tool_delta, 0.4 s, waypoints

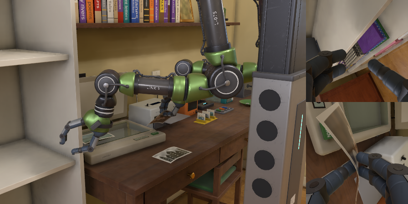R 55 402 1427, -48 73 48, -43 -68 60, 0, tips 0 -7 147, 12 8 148, -12 7 148. L -260 375 955, -77 64 0, 64 77 0, 31, tips 0 24 146, 12 -23 147, -12 -23 147. Camera 546, 0 24 97, 100 0 0

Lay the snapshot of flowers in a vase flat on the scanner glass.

R582561551499487506500t500505498i500495498m500495498 L500500500t500501501i500500500m500500500
